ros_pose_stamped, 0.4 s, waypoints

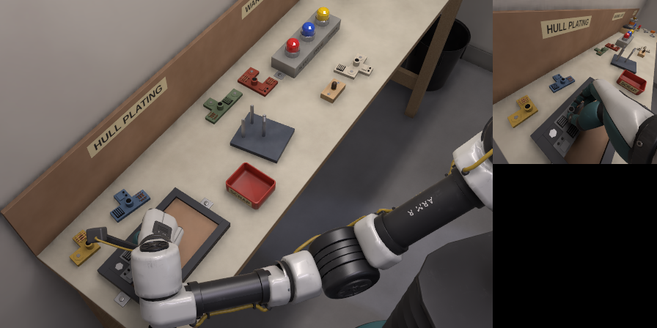R 581 -363 34, 38 -22 -90, -51 -86 0, 3, tips 16 34 124, 16 60 126, 6 45 63, -10 42 56, -22 42 51. Base. Camera 501 123 945, -15 -55 -82, -96 27 0
pose: {position: {x: 0.5810, y: -0.3635, z: 0.0338}, orientation: {x: 0.938, y: -0.260, z: 0.220, w: 0.059}}
gripper: {position: 0.0033}
thumb: {thumb_x: 0.0157, thumb_y: 0.0340, thumb_z: 0.1242}
index: {index_x: 0.0156, index_y: 0.0596, index_z: 0.1255}
middle: {middle_x: 0.0064, middle_y: 0.0450, middle_z: 0.0628}
ring: {ring_x: -0.0097, ring_y: 0.0425, ring_z: 0.0558}
little: {little_x: -0.0220, little_y: 0.0418, little_z: 0.0509}
base: {forward: 0.0000, left: 0.0000, turn_left: 0.000}

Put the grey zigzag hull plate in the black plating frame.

pose: {position: {x: 0.5815, y: -0.3627, z: 0.0347}, orientation: {x: 0.939, y: -0.259, z: 0.220, w: 0.058}}
gripper: {position: 0.0067}
thumb: {thumb_x: 0.0157, thumb_y: 0.0307, thumb_z: 0.1242}
index: {index_x: 0.0152, index_y: 0.0631, index_z: 0.1258}
middle: {middle_x: 0.0063, middle_y: 0.0452, middle_z: 0.0632}
ring: {ring_x: -0.0099, ring_y: 0.0420, ring_z: 0.0563}
little: {little_x: -0.0213, little_y: 0.0410, little_z: 0.0516}
base: {forward: 0.0001, left: 0.0001, turn_left: 0.000}
